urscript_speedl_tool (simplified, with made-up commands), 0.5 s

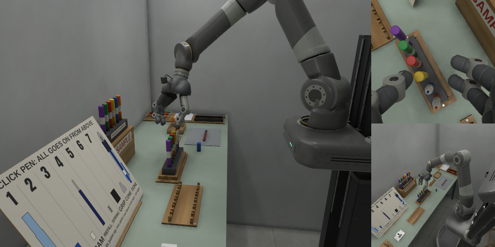R -63 341 1049, -24 90 -38, -77 6 64, 51, tips 0 -42 179, 30 33 178, 0 32 178, -30 124 157. Base. Camera 522, 0 32 95, 100 1 0

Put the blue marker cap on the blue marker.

speedl(in_tool([-0.075, -0.011, -0.056, -0.43, -0.01, 0.93]), a=5)
rq_move(180)
set_thumb([0.000, 0.018, -0.007])
set_index([0.000, 0.000, 0.000])
set_middle([0.000, 0.000, 0.000])
set_ring([0.000, 0.000, 0.000])
set_base([0.000, 0.000, 0.000])
